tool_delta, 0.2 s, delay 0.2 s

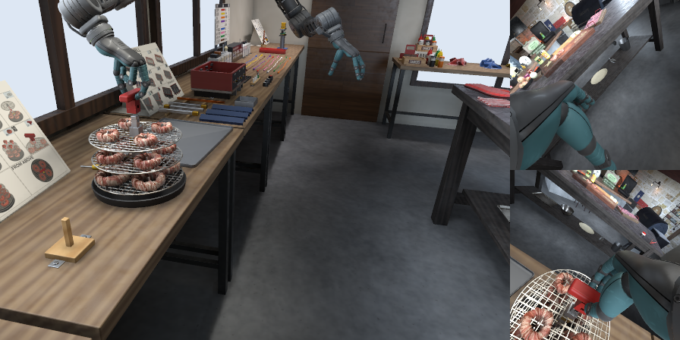R -301 239 965, 0 100 0, 98 0 -19, 21, tips 15 28 124, 24 64 125, 6 64 126, -10 43 55. L 368 266 1522, 0 100 0, -86 0 52, 96, tips 15 12 123, 21 -106 124, 4 -106 125, -13 -107 122. Base. Camera 1368, 2 42 91, 100 -5 0

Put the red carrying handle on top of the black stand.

R499501523500500500485t502517495i498490497m500491497r500499501 L500500500 B500500500
